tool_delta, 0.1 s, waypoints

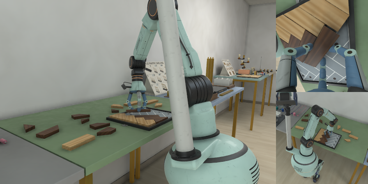R 5 288 1135, 4 96 -28, -14 28 95, 45, tips 0 -36 147, 22 17 145, -23 17 145. Base. Camera 1130, 0 17 99, 100 -2 0

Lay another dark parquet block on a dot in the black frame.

R501501508499500500485t500511497i497493498m504494498 B500500500
